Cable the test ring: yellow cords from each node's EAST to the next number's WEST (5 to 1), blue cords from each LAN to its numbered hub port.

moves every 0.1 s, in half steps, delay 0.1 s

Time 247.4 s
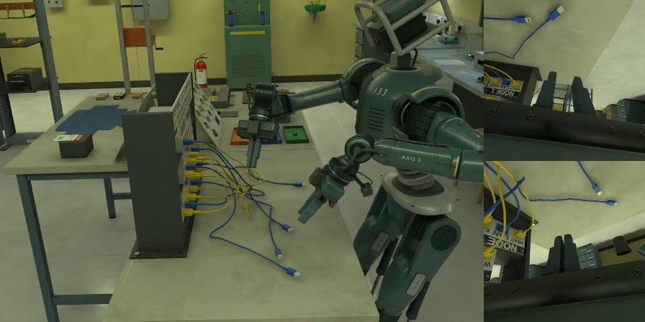C522 R505640579483584448595501469003e528621676 L532646516443582507488500401025e634606487

R554560458500434500500e510526477
R544572455500450500500e513534465
R534588451500466500500e515538459
R521600443500482500500
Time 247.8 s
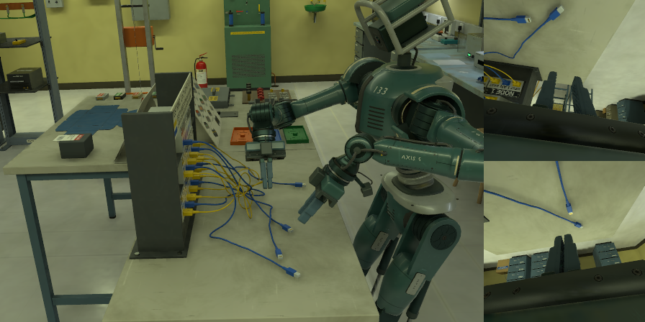C522 R515654570506584446599500511003e530628671 L532646516443582507488500401025e634605487

R511606441
R509600445
R506584452500500502500
R503560466
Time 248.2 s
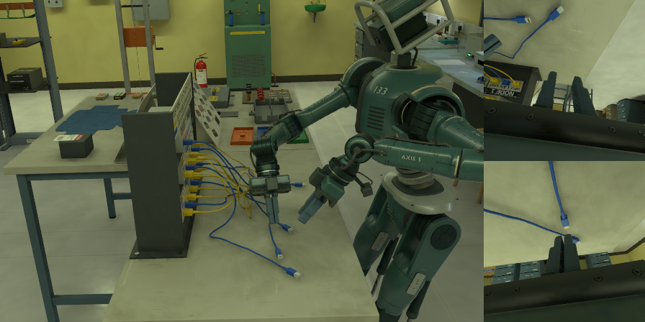C522 R518675558509584446599500517003e535636660 L532646516443582507488500401025e634605487

R502538480
R501518492
R500506498
hold
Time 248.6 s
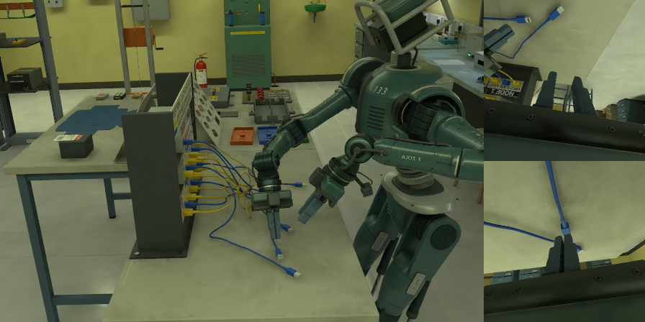C522 R519682554509584446599501517003e538639655 L532646516443582507488500401025e634605487

hold
hold
hold
R498498500
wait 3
R502504496
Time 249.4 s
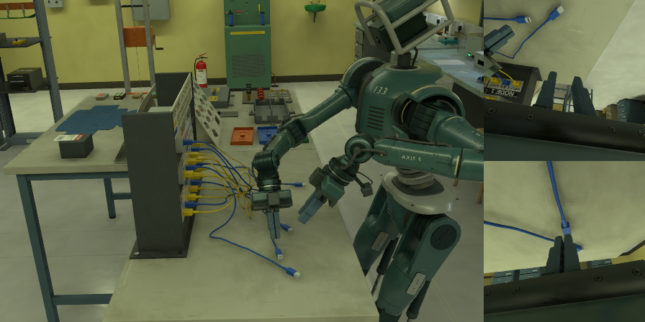C522 R519682554508584446599501517003e538639655 L532646516443582507488500401025e634605487

R505510492
R505518486
R505522482500500498500
R507520483
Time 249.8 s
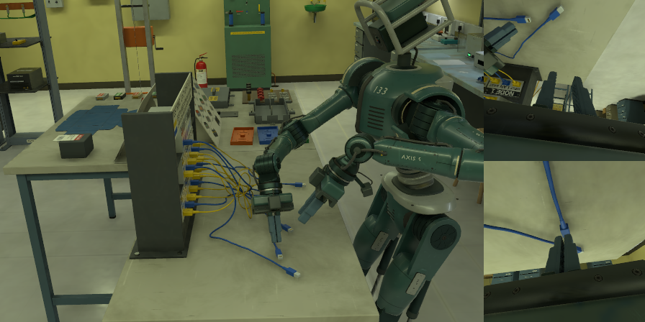C522 R520684552509584446599501517003e539640653 L532646516443582507488500401025e634605487

R505514488500500500519
hold
R500502500
hold
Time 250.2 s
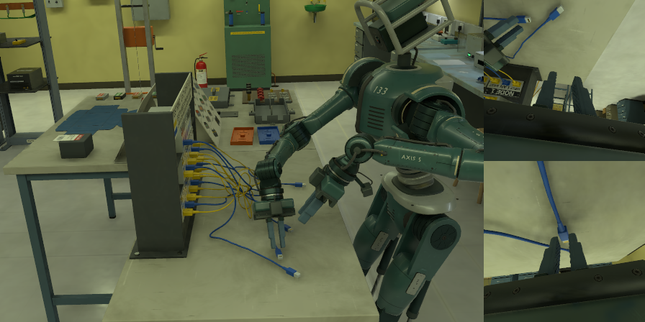C522 R520687550509584446599500517020e540640651 L532646516443582507488500401025e634605487

R500502500
R500508498
R500514496
R502516496
